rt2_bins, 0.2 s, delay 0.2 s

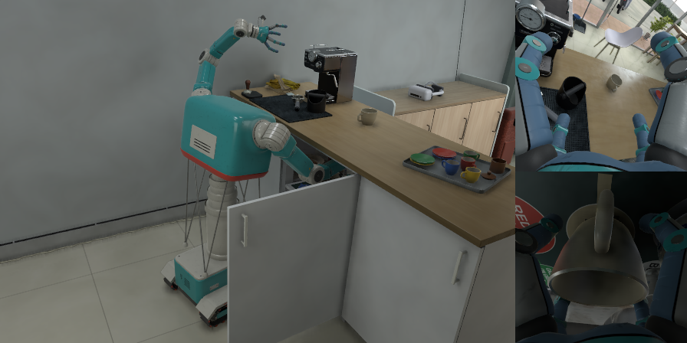R 554 -366 526, -12 -29 -95, 61 -77 16, 98, tips 0 -56 123, 56 0 123, 0 55 123, -55 0 123. L 491 163 1240, 84 -48 -24, 10 -31 95, 120, tips 0 67 123, 66 0 123, 0 -66 123, -67 0 123. Base. Camera -1137 -1555 1618, 59 68 -43, 76 -65 3

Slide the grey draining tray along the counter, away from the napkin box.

0 127 128 130 127 101 132 57 128 128 128 128 128 128 128 128 128 128 128 128 128 128 128 128 128 128 13 128 128 128 128 128 128 128 128 128 128 128 128 128 128 128
